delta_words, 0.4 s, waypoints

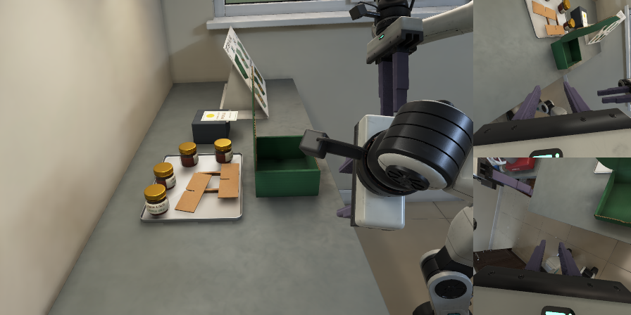R 307 282 645, -7 80 -60, -16 58 80, 34. L 161 328 435, 3 71 71, 15 -70 69, 60. Base. Camera 523, -2 51 86, 100 5 0

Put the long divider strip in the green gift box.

R right 6 down 20 near 17 tipnear 1 ccw 1 tipright 5 L left 12 down 24 near 18 tipnear 7 ccw 26 tipright 20
